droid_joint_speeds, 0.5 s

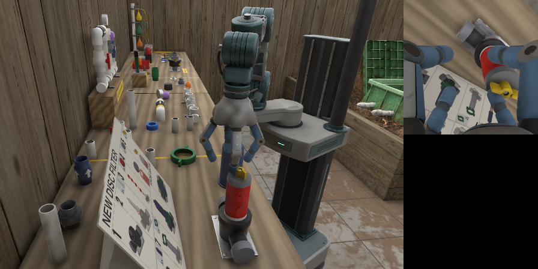R joints 15 -53 26 78 0 76 -18, 562 226 210, 0 0 -100, 55 84 0, 74, tips 0 -43 158, 43 0 157, 0 49 158, -44 0 157. Torso joints 573. Base. Camera 989 677 558, -54 -73 -43, -81 58 4

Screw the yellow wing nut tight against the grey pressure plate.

[-0.04, -0.08, 0.13, -0.18, 0.03, 0.06, -0.27, 0.58, 0.000, 0.000, 0.000, 0.000, 0.000, 0.000, 0.000, -0.005, 0.000, 0.000, 0.000, 0.000, 0.001, 0.000, 0.000, -0.001]
